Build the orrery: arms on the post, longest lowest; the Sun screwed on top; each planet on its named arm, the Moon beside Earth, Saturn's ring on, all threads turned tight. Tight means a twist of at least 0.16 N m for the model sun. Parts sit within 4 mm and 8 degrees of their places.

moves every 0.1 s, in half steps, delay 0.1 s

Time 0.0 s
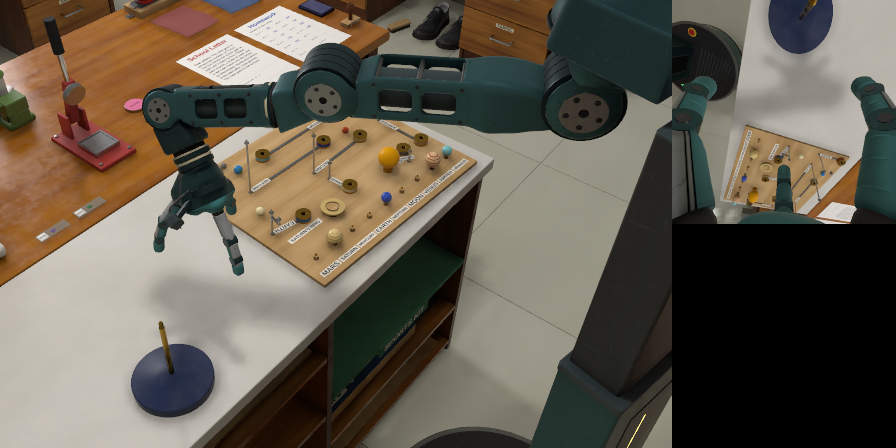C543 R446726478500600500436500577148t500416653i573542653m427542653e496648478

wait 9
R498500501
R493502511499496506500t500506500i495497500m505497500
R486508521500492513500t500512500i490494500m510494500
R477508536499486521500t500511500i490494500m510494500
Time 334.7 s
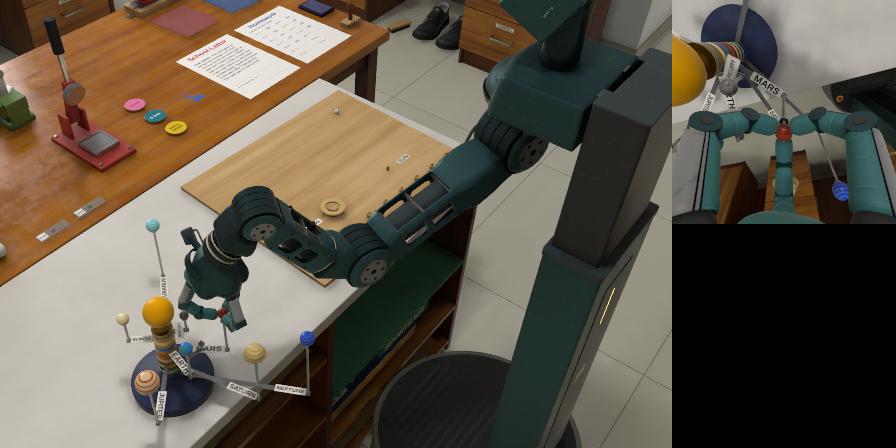C543 R453747452500600500599499510014t500485636i513508636m487508636e510735478

Ri498497498m502497498
Ri498497498m502497498
R502502499i498497498m502497498
R502504499i498497498m502497498
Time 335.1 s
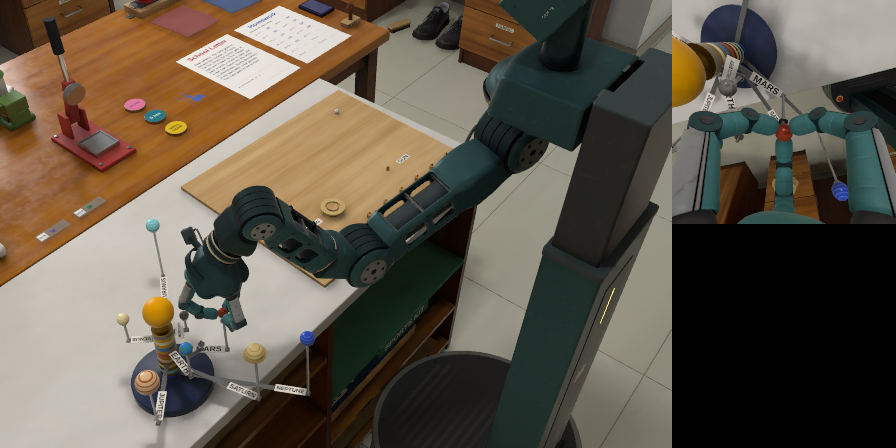C543 R453747452501600500599499510014t500485636i513508636m487508636e510736478

R500506500501500502500i498497498m502497498
R500506500i498497498m502497498
R500508500i498497498m502497498
R500508500i498497498m502497498
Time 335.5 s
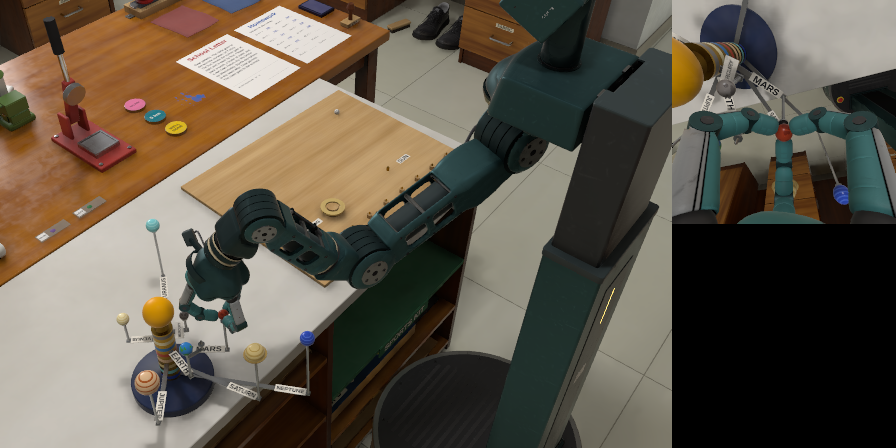C543 R453748452500600501599500510014t500485636i513508636m487508636e511737478

R500506500i498497498m502497498
Ri498497498m502497498
Ri498497498m502497498
R501500502i498497498m502497498
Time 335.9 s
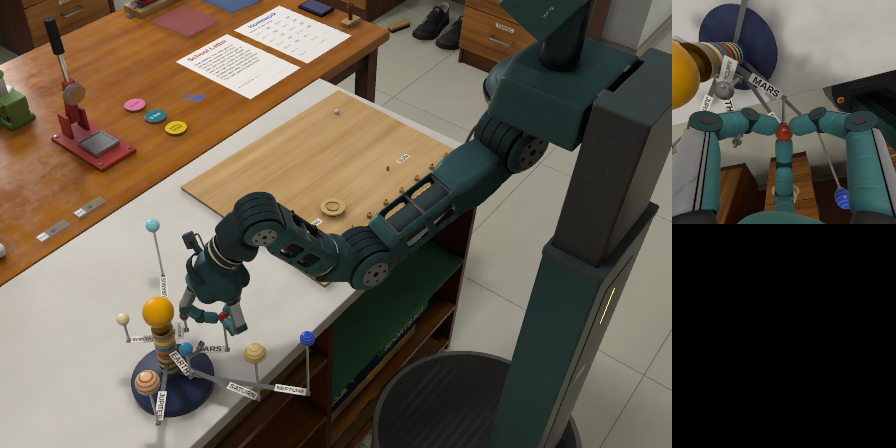C543 R453749452500600501599500510014t500485636i513508636m487508635e511737478

Ri498497498m502497498
Ri498498499m502498499
Rt500501500i499499500m501499500
Rt500499500i501500500m499500500
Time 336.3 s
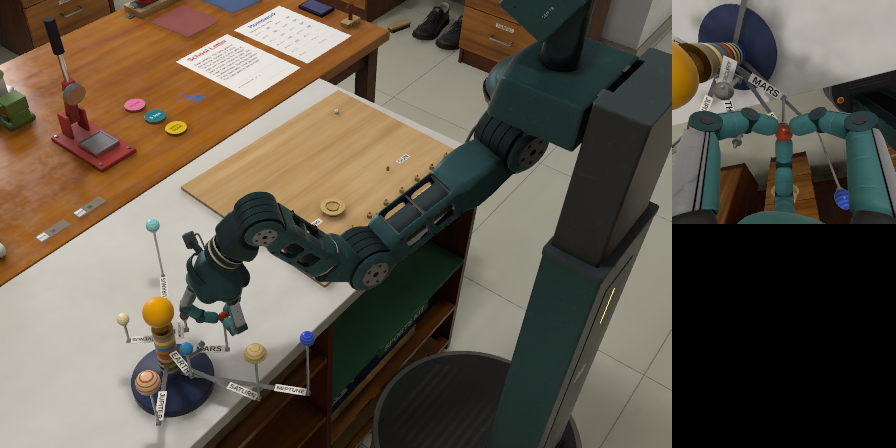C543 R453749452500600501599500510014t500485636i513508636m487508635e511738478

Rt500498500i501501500m499501500
Ri502501499m498501499
Rt500497500i502501500m498501500
Ri502501500m498501500
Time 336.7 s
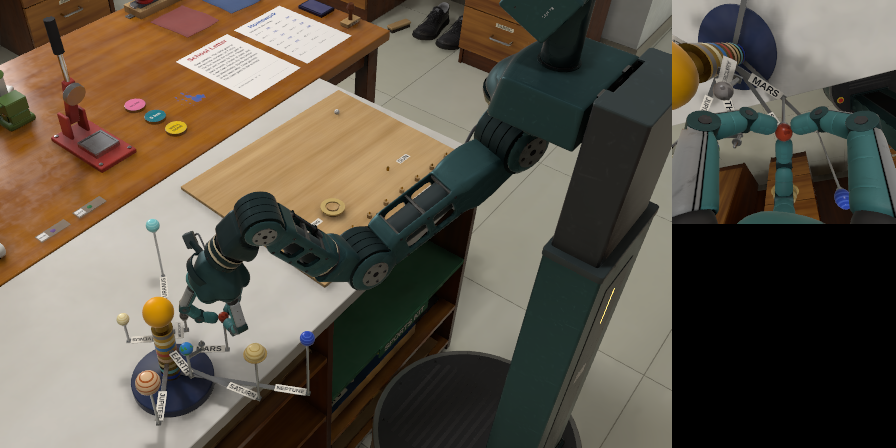C543 R453749452500600501599500510018t500483636i515508636m485508636e511738478

Rt500497500i502501500m498501500
Ri502501500m498501500
hold
Ri501501501m499501501
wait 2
R500480500
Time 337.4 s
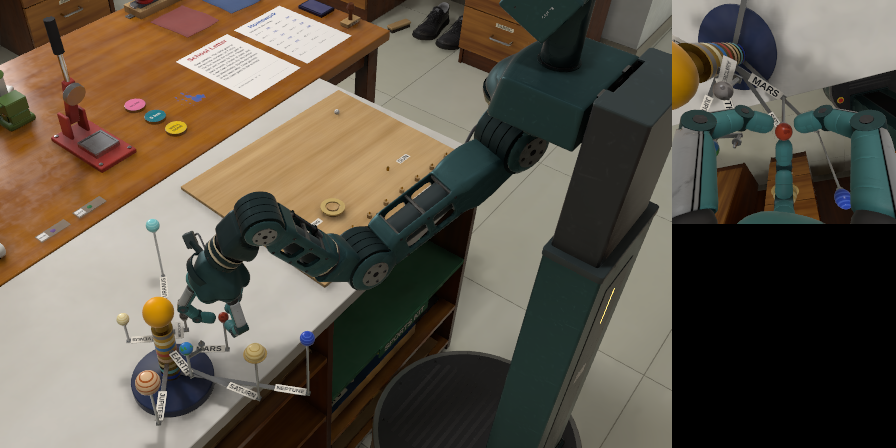C543 R453749452500600501599500510025t500479636i518510636m482510636e511738478

R497460504
R483448527500506500500
R467450556500514500500
R455464581500518500500
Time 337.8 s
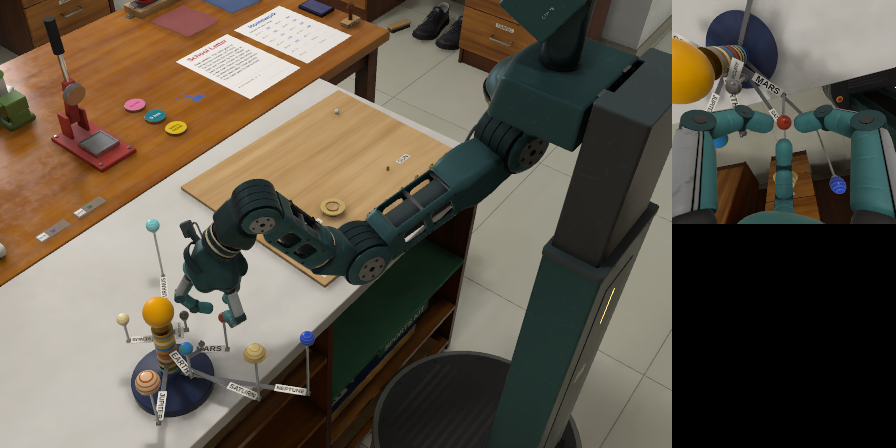C543 R452742455500600501600500508025t500479636i518510637m482510636e509732478

R451480594500520500500
R454490600500520500500
R456494601500522500500
R462498602500522500500
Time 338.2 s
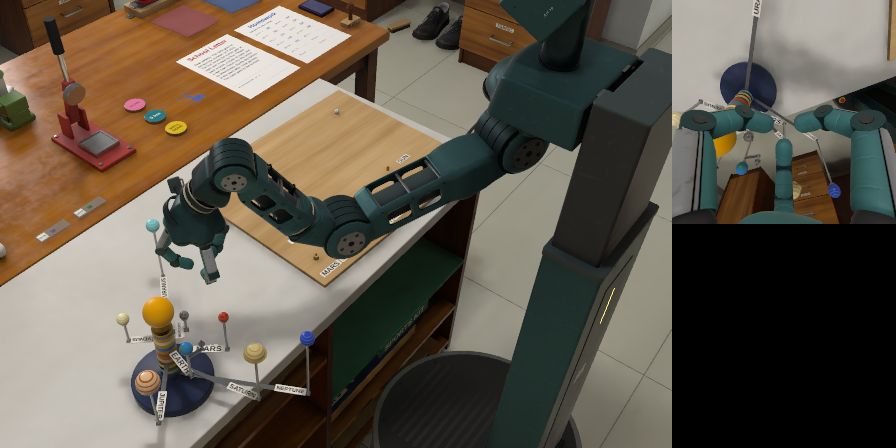C543 R442737474500600501600500494025t500479636i518510637m482510636e502727489

R467500604500522500500
R471502606500520500500
R473504607500520500500
R480506606501520502500
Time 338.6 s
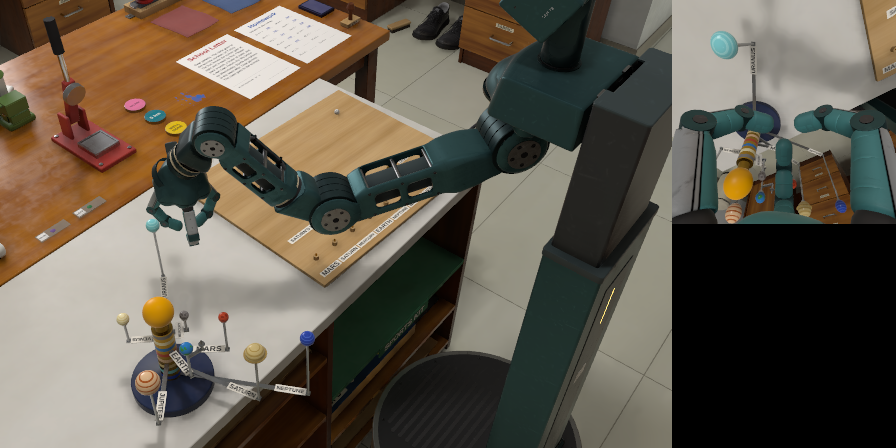C543 R434737496501600500597499478025t500479636i518510637m482510636e497725502

R484506606501522502500
R488508609500522500500
R492508608500520500500
R497510608500520500500
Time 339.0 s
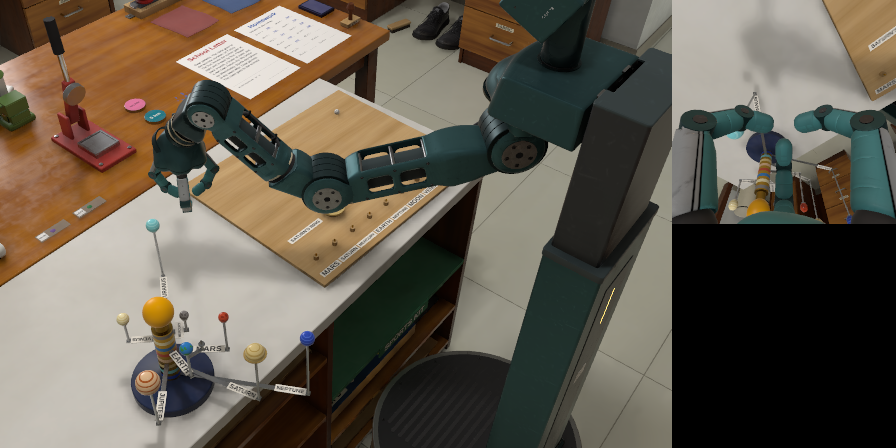C543 R430738520501600500593499462025t500479636i518510637m482510636e495724515

R501510608503520501500
R506510608503520501500
R510514608500520500500
R513514609500520500500
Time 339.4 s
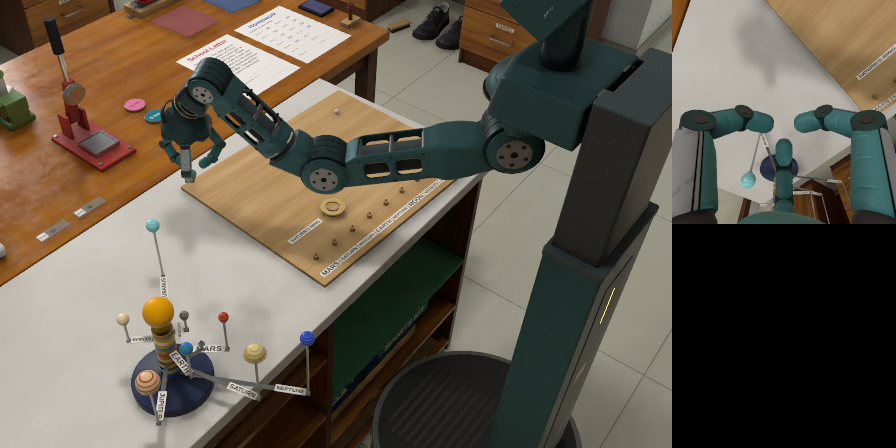C543 R430740543501600501586500449025t500479636i518510637m482510636e496724528

R516514607500520500500
R523512606501520502500
R526514604501520502500
R531516604502520499500
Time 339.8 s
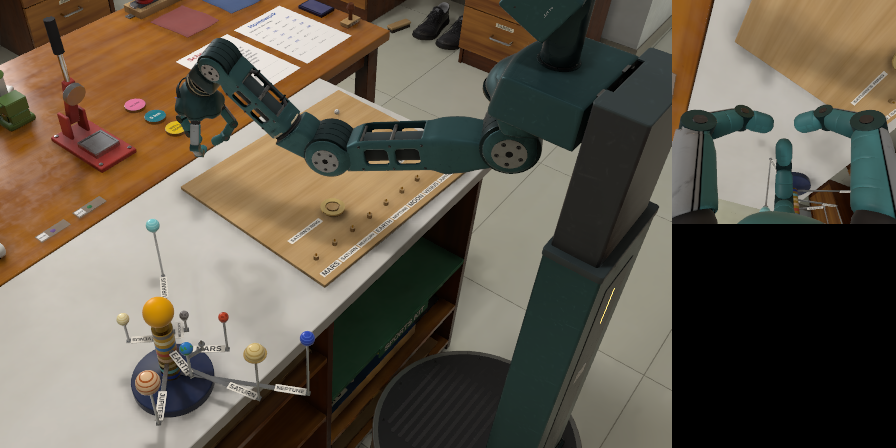C543 R434743567500600500577500437025t500479636i518510637m482510636e499724541

R534516602502520499500
R538518600500520500500
R541518598500520500500
R546518598500520500500
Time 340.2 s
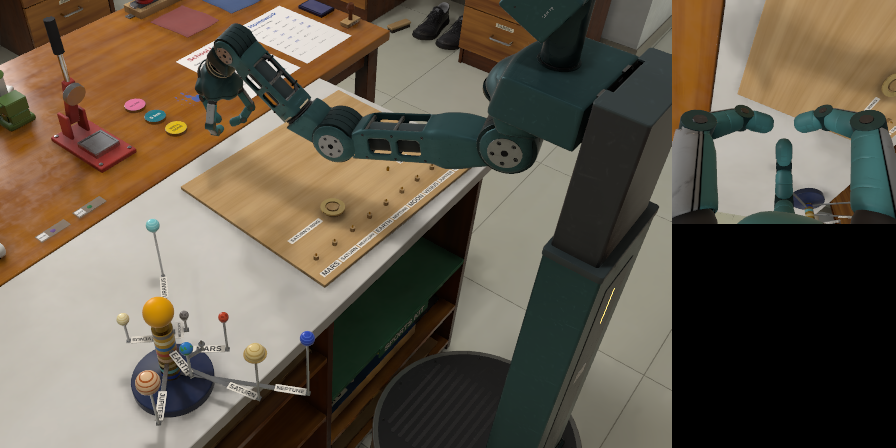C543 R441747589501600500567500426025t500479636i518510637m482510636e503725552

R549520596501520502500
R554522592501518502500
R555522591502518499500
R559522589502520499500
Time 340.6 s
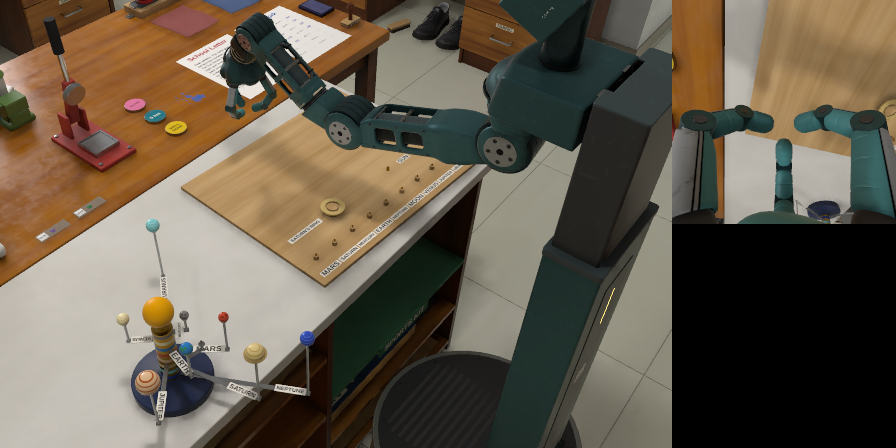C543 R452752610500600500555500417025t500479636i518510637m482510636e510726563

R562524587500520500500
R565526583500518500500
R567528582500518500500
R569530579502518499500
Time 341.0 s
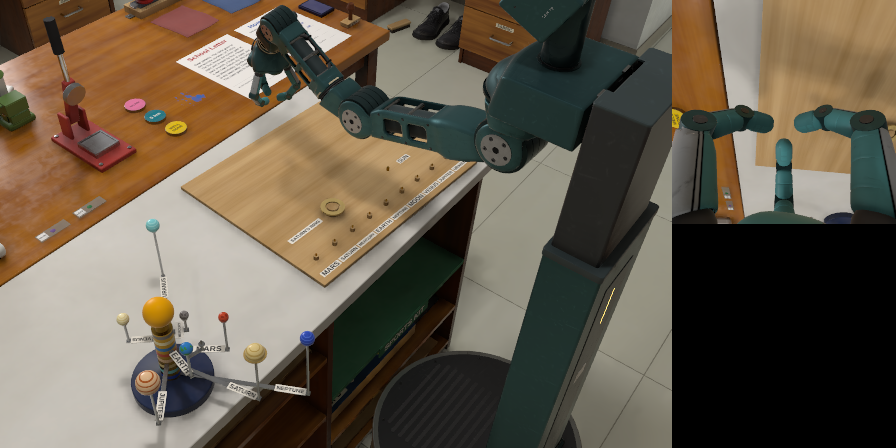C543 R465757629500600500543499410025t500479636i518510637m482510636e517726573

R572530575502518499500
R576534570500518500500
R577536568501518502500
R575540564503518501500
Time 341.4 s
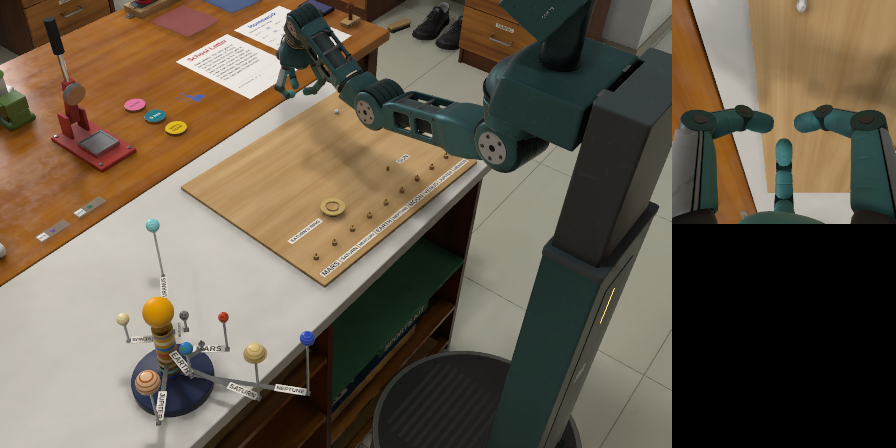C543 R481764645501600499530499405025t500479636i518510637m482510636e526727581

R571544557502516499500
R564546547500514500500
R554546537500512500500
R539544527500508500500
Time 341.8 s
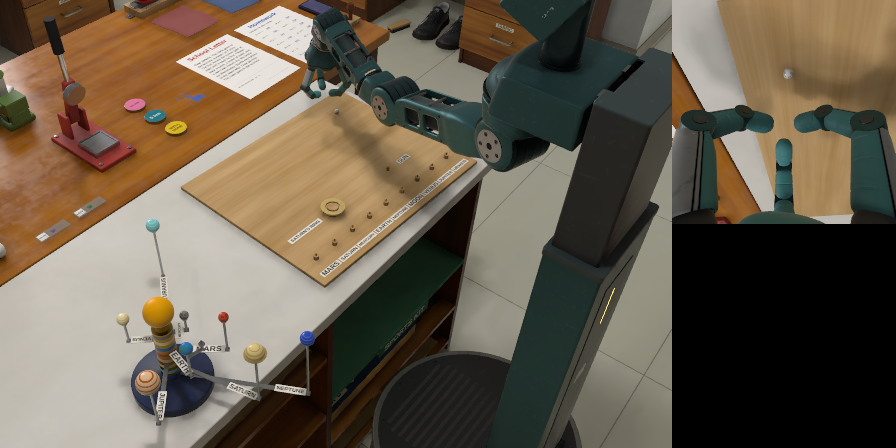C543 R496773658500600500518500402025t500479636i518510637m482510636e534729586

R527540517502506499500
R516532509
R506524503
R501512502
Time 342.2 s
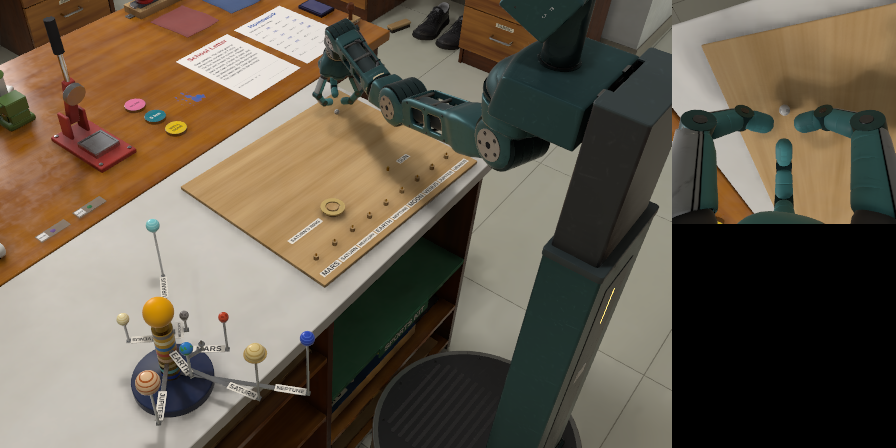C543 R503782662500600500513500401025t500479636i518510637m482510636e538731587

hold
hold
hold
hold
R500512500
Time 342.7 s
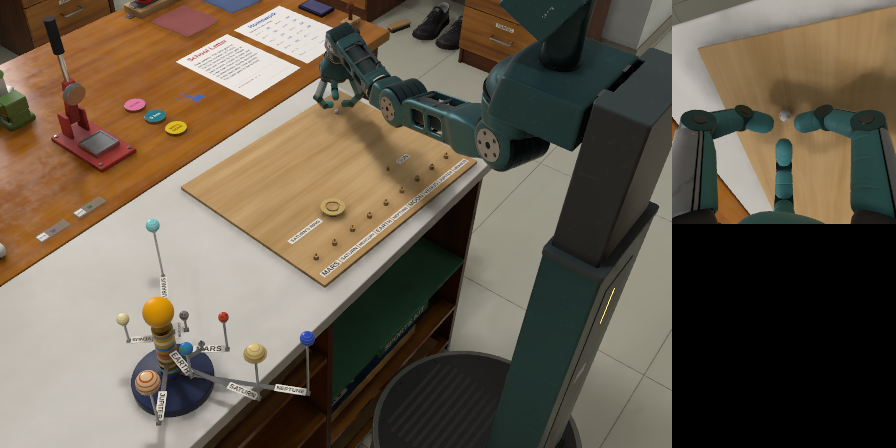C543 R503783662501600500513500401025t500479636i518510637m482510636e538731587

R502524499498502501500
R501530497
R500528500501500502500
R500522500
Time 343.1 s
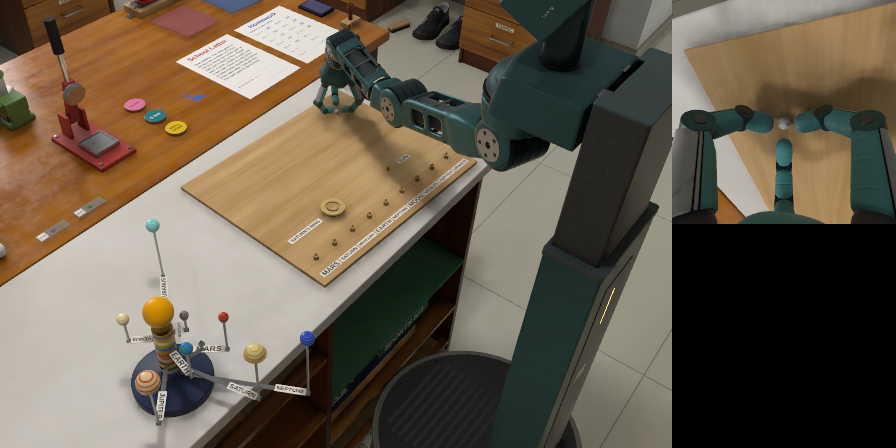C543 R503788662500600500512500401025t500479636i518510637m482510636e538731587

R500516500
hold
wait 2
Rt500505500i496498500m504498500
hold
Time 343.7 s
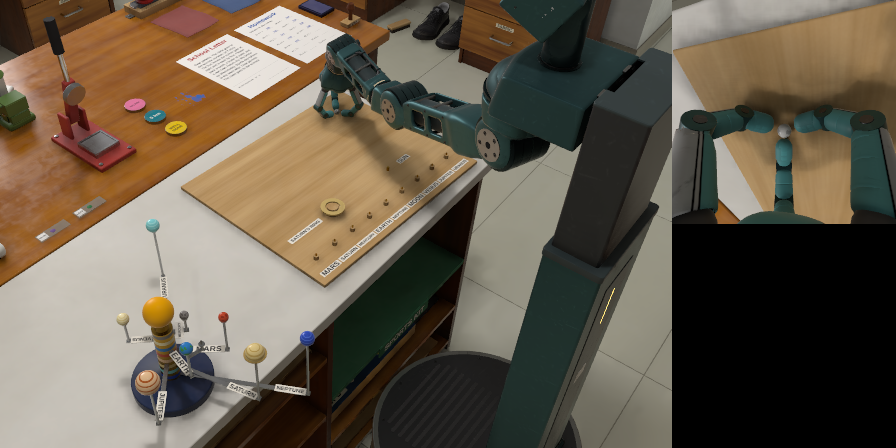C543 R503791662500600500513500401025t500479636i518510636m482510636e538732587

Ri496498500m504498500
Rt500504500i496498500m504498500
Ri496498500m504498500
Rt500504500i496498500m504498500
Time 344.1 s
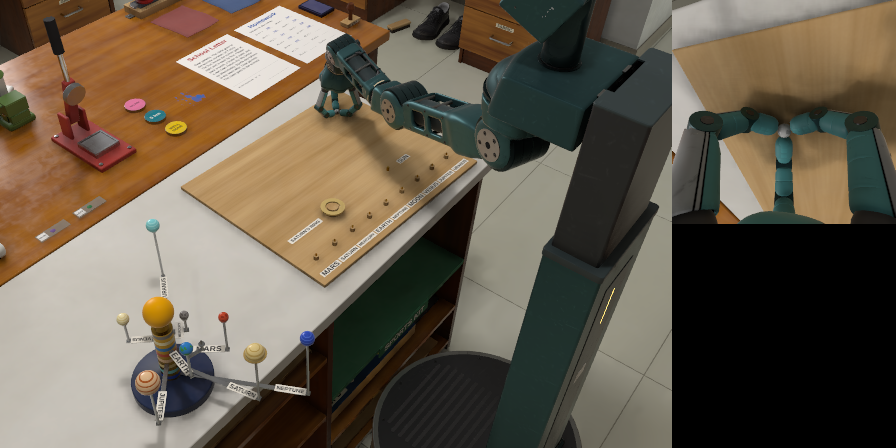C543 R503791662500600500513500401015t500485636i514508636m486508636e538732587

Rt500499500i499500500m501500500
R500502500t500501499i497499498m503498498
Rt500502498i496498497m504498497
hold
Rt500503499
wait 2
R500496500
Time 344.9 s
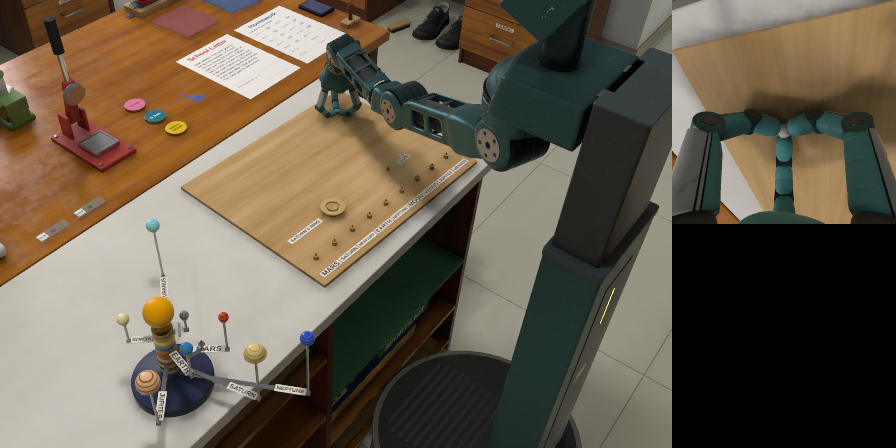C543 R503791662500600500513500401010t500487636i511507636m489507636e538732587

R500484500e500482500
R500468500e500462500
R500452500e498450501
R502446499e500452500
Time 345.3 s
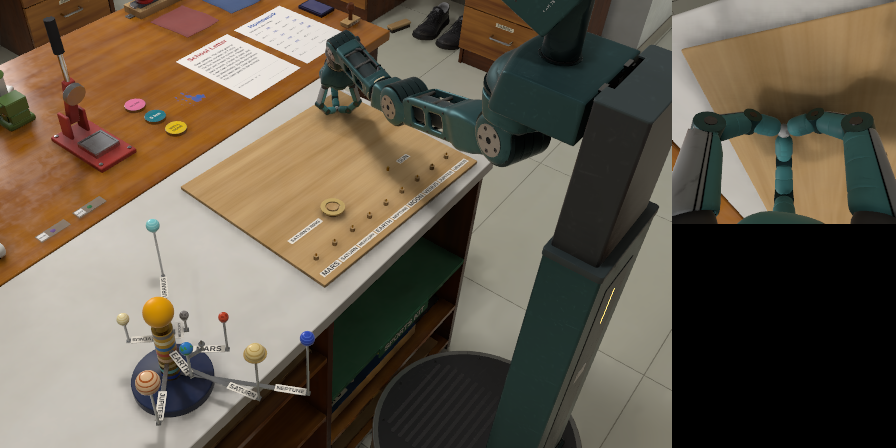C543 R503787662500600500513500401010t500487636i511507636m489507636e538728587

R500442500e500454500
R500450500e500454500
R499458498e500454500
R500468500e498454501
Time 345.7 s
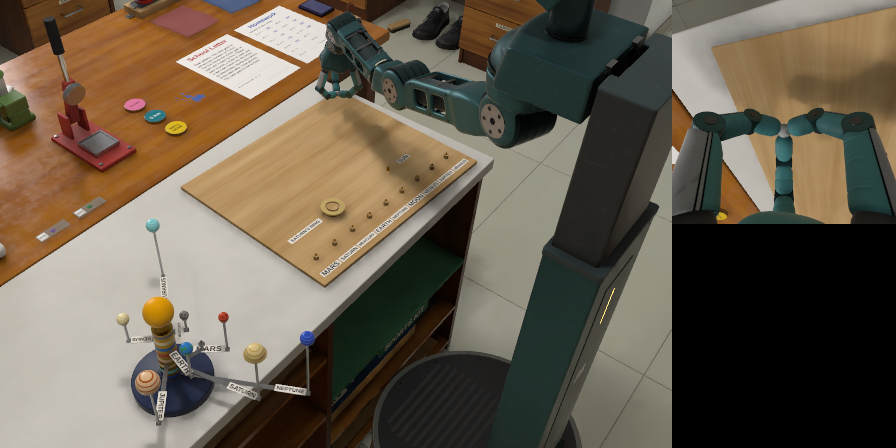C543 R503776662500600500513500401010t500487636i511507636m489507636e538718587

R500482500e498470501
hold
hold
hold
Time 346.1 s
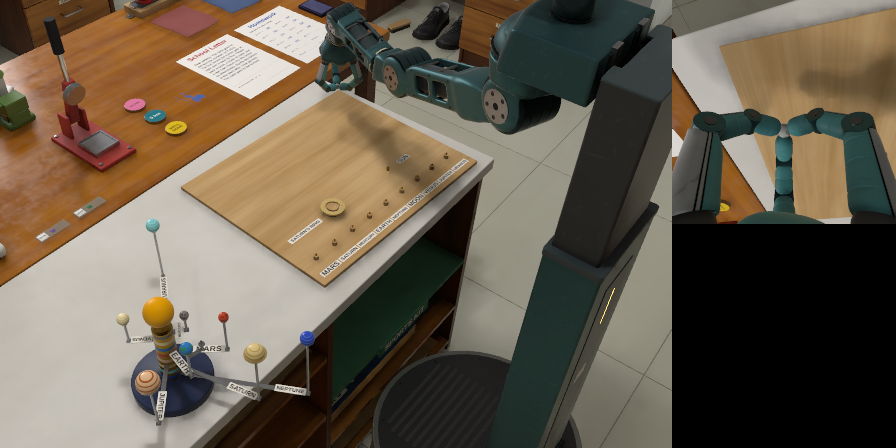C543 R503771662500600500513500401010t500487636i511507636m489507636e538712587

hold
R484490491500498500500
R465482478500496500500
R442476463500492500500
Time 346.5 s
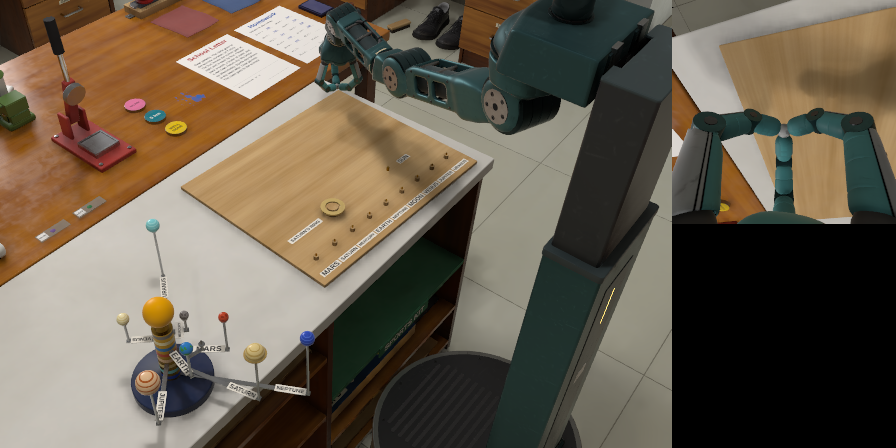C543 R502771661500600500513500401010t500487636i511507636m489507636e538712587

R426476451500488500500
R417472442500488500500
R415472439500488500500
R418472435500486500500
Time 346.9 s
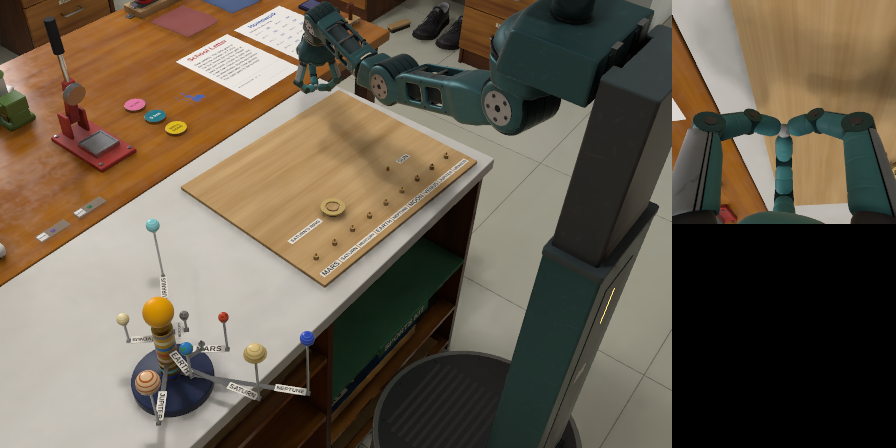C543 R487765652500600500521500402010t500487636i511507636m489507636e530713581

R421474433500486500500
R423474428498486501500
R425474427498488501500
R425476424500488500500
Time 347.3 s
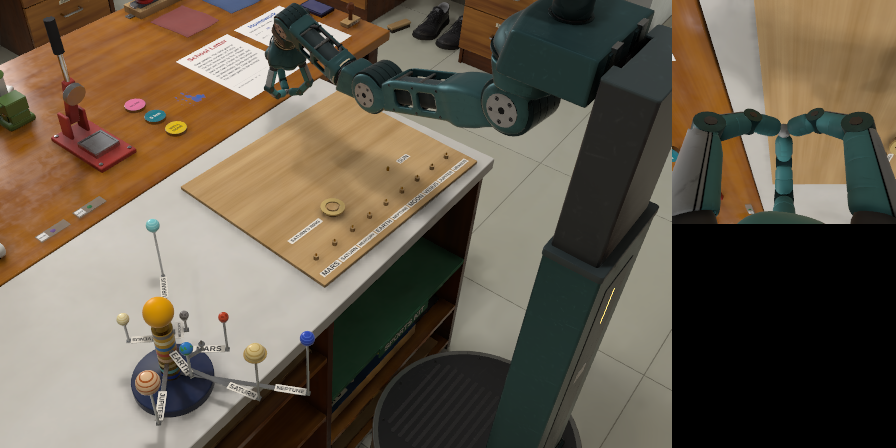C543 R470760637499600500531500405010t500487636i511507636m489507636e522713574

R429474422500486500500
R433476418500486500500
R437476416500486500500
R440478414498486501500
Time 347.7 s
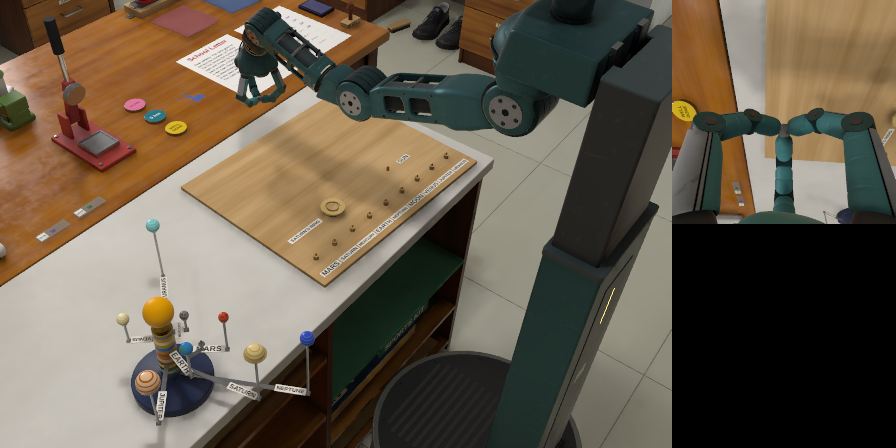C543 R454754620499600500540501408010t500487636i511507636m489507636e513711565

R441476411498488501500
R445478409499488498500
R446476408500486500500
R452478406500486500500
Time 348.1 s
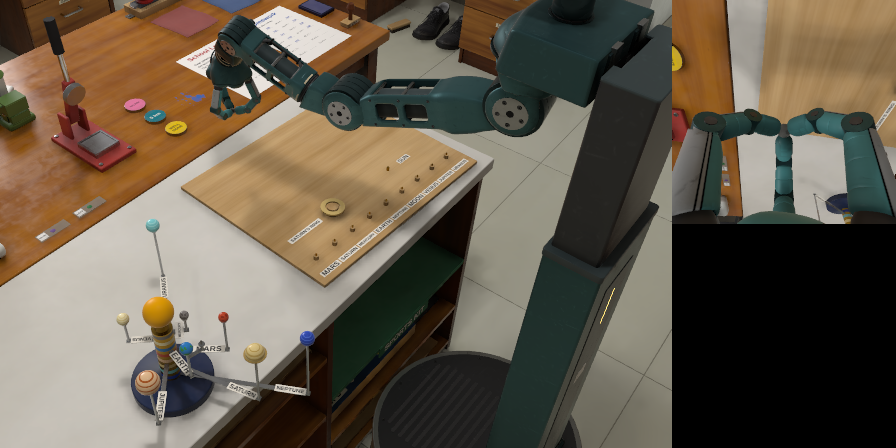C543 R441749601500600500549500413010t500487636i511507636m489507636e506709556

R456478405500486500500
R459480402498486501500
R462480400498488501500t500503498i497497498m503497498
R467480400500488500500
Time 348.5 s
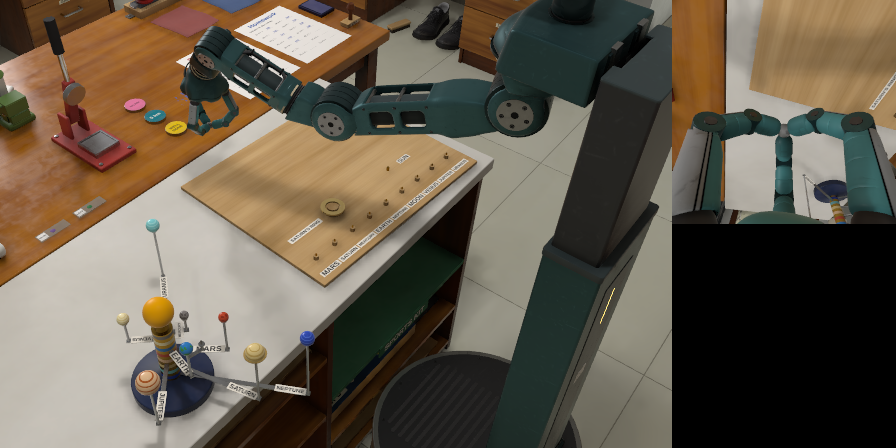C543 R431745580499600500558500418010t500487636i511507636m489507636e501708545

R469478399500486500500
R472480397500486500500
R477482397499486498500
R483484396497486499500
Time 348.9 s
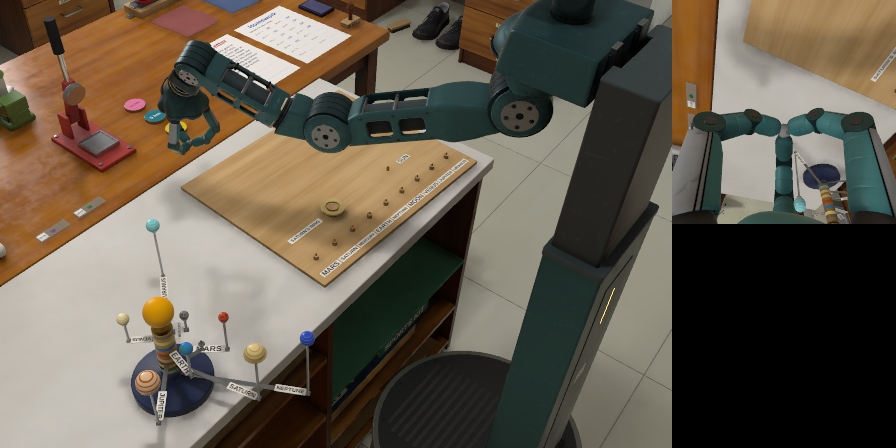C543 R425740558499600500565501424010t500487636i511507636m489507636e497706533

R486482394498486501500
R489482395500486500500
R491484394500486500500
R497486393500486500500
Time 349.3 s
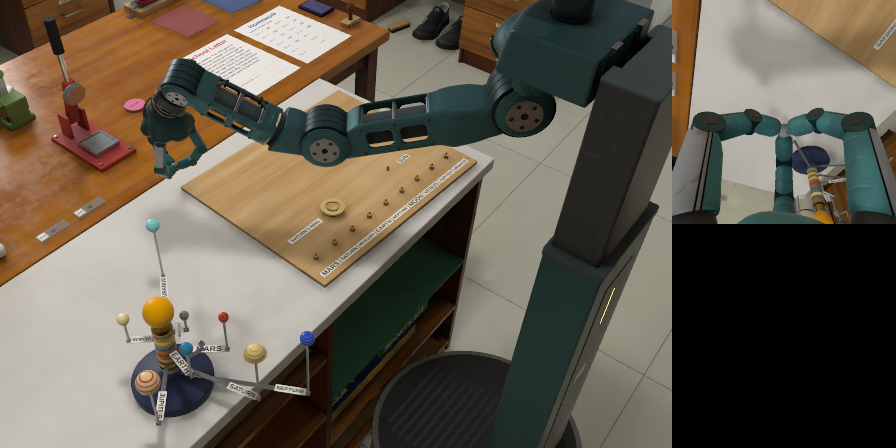C543 R421737535500600500573500432010t500487636i511507636m489507636e495704521

R501486393500486500500
R504486393498488501500
R507486394498488501500
R511488394500486500500
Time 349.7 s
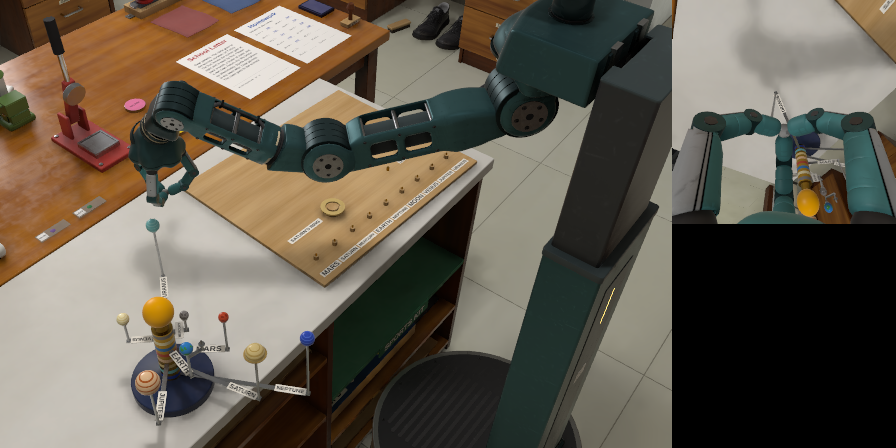C543 R421734511499600500579500439010t500487636i511507636m489507636e496703508

R518490393500486500500
R522492393499486498500
R524494396499486498500
R528496396500486500500
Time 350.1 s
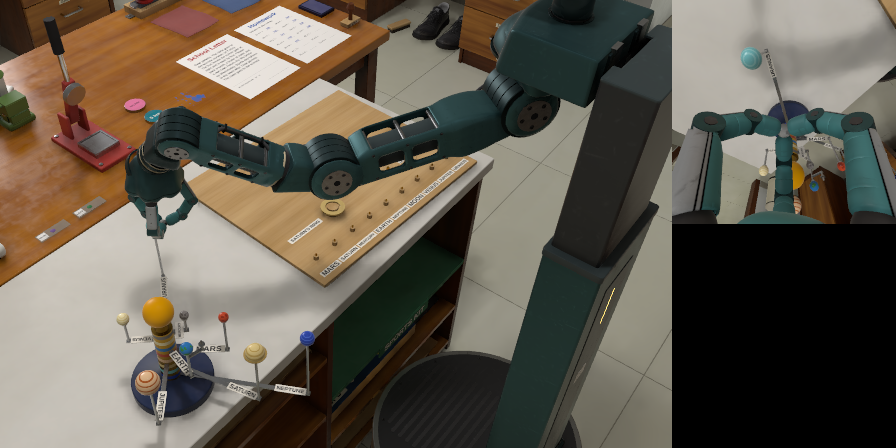C543 R425731488500600500585500448010t500487636i511507636m489507636e498701495

R534500398500486500500
R537504399500486500500
R540506401500486500500
R542512405498486501500
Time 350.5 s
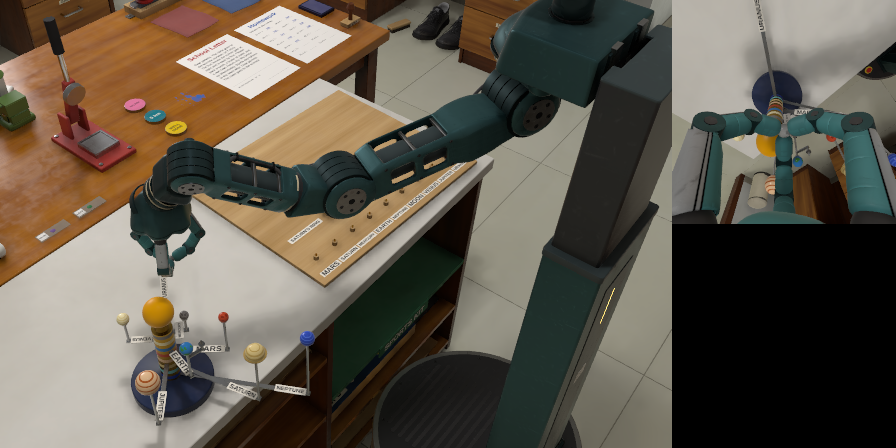C543 R431731466500600500590500457010t500487636i511507636m489507636e502701483

R543520411498486501500
R539528425499488498500
R533534439499492498500
R525540457500494500500
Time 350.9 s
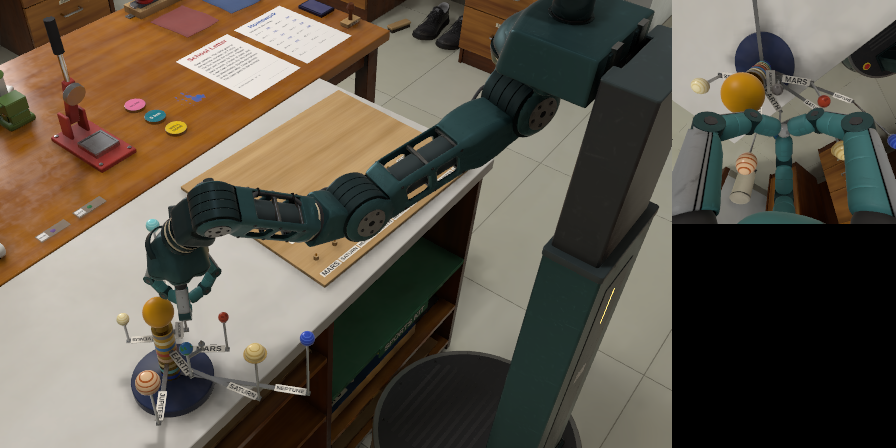C543 R440735447500600500594500467010t500487636i511507636m489507636e508704474

R517540473
R509534486500498500500
R503524494
R500512500
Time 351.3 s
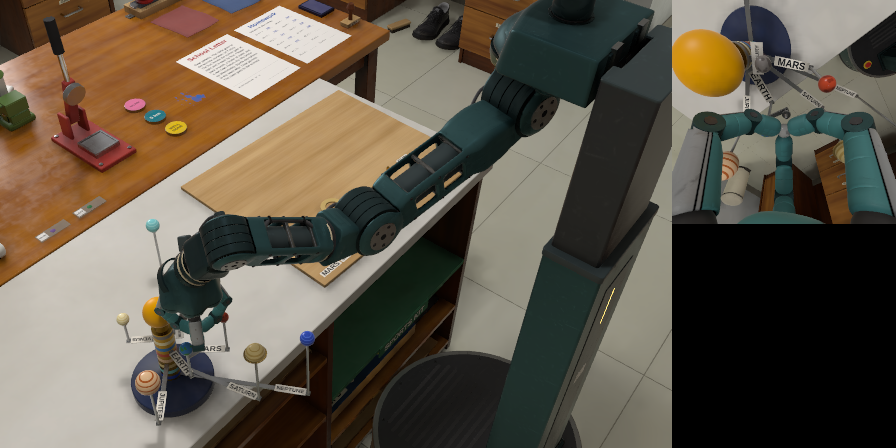C543 R444744440500600500595500469010t500487636i511507636m489507636e512709471

hold
hold
hold
R503504501
R505508502
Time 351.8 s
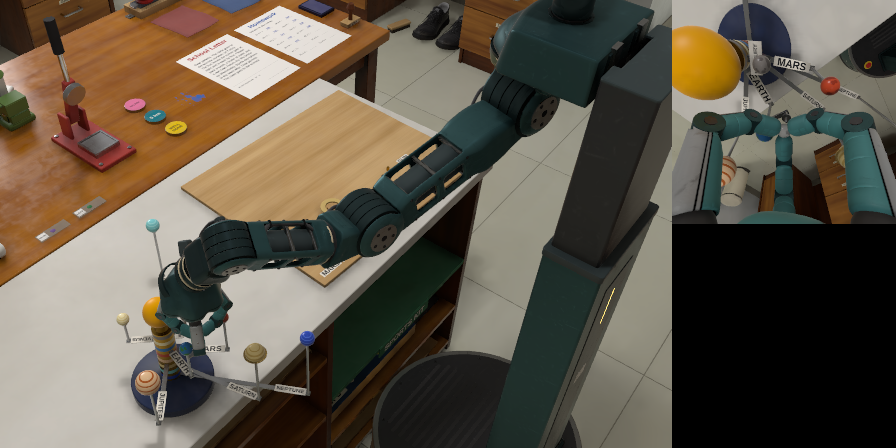C543 R444745440500600500595500470010t500487636i511507636m489507636e512709471

R503508501
R501504502
hold
hold
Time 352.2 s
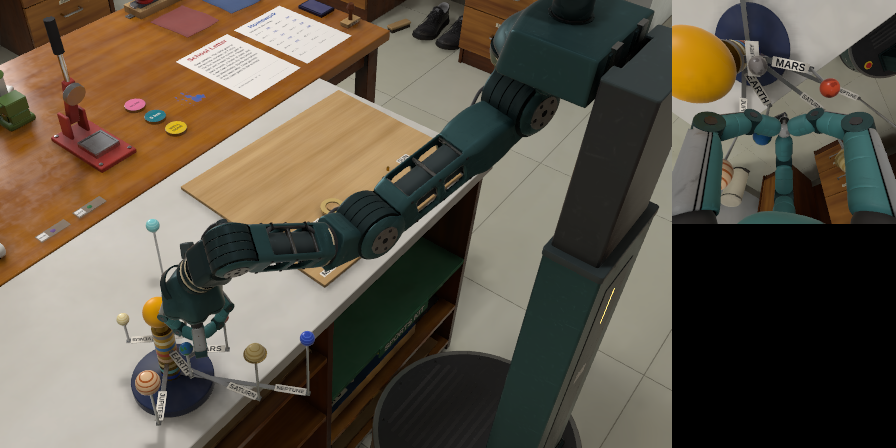C543 R445747440500600500595500470010t500487636i511507636m489507636e513711471

R500500500
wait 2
R502500499
R502502499
R502506499
R500506500
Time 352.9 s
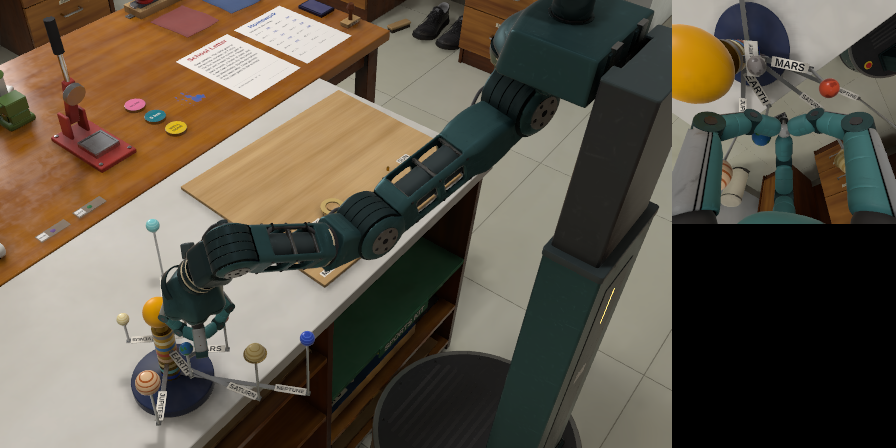C543 R445747440500600500595500470010t500487636i511507636m489507636e513711471

R500506500
R500508500
R500508500
R500506500
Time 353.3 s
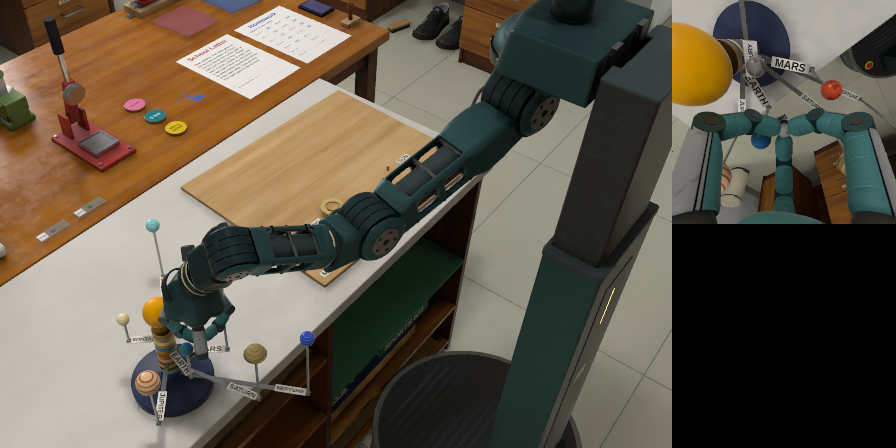C543 R445748440500600500595500470010t500487636i511507636m489507636e513712471

hold
hold
hold
Rt500501499i498499499m502499499
Rt500500499i499500500m501500500
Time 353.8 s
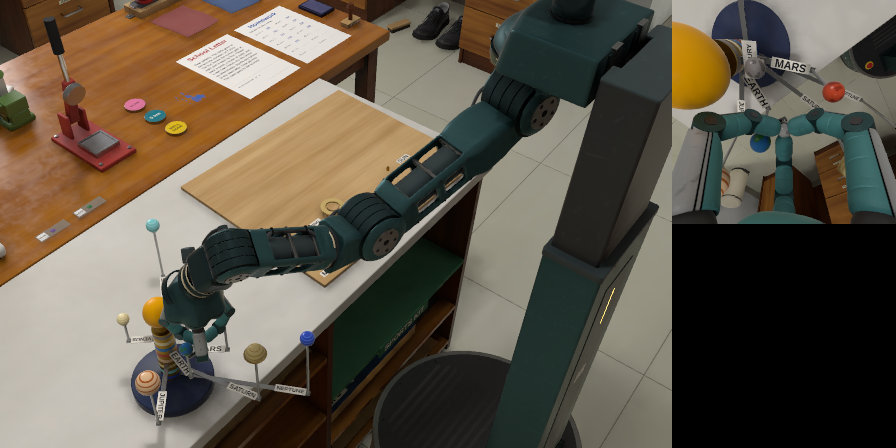C543 R445749440500600500595500470010t500487636i512507636m489507636e513712471

Rt500499500i501500500m499500500
Rt500498500i502501500m498501500
Rt500498500i502501499m498501499
Rt500497500i503502500m497502500
